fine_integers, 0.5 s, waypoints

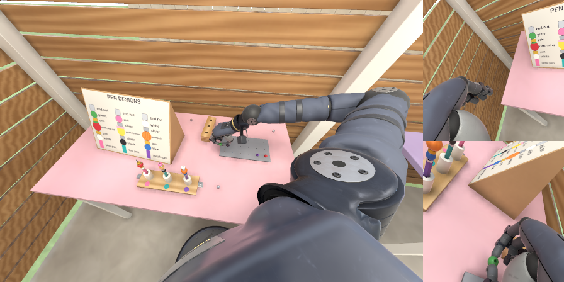R 417 -297 95, 0 0 -100, 76 65 0, 3, tips 18 33 107, 19 58 108, 6 43 69, -10 41 61, -21 40 55. L 444 354 442, 0 0 -100, -100 0 0, 96, tips 15 12 123, 21 -106 124, 4 -106 125, -13 -107 122, -28 -104 102. Base. Head -34 52. Camera 112 -42 625, 51 -35 -79, -56 -83 0
41655,-29733,9518,13218,28480,-22,301,1768,3291,10651,1855,5842,10794,636,4341,6877,-967,4084,6131,-2101,4026,5543,44445,35360,44201,22215,-22201,0,9600,1507,1202,12308,2108,-10566,12423,400,-10619,12530,-1251,-10690,12154,-2811,-10437,10222,0,0,0,-5952,9042

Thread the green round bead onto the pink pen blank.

44520,-18716,14001,9846,29792,36,0,1765,3491,10475,1908,5512,10647,630,4340,6933,-979,4052,6187,-2066,4026,5537,44467,35369,44186,22211,-22197,3,9600,1507,1202,12308,2108,-10566,12423,400,-10619,12530,-1251,-10690,12154,-2811,-10437,10222,2,-9,3,-5948,9042
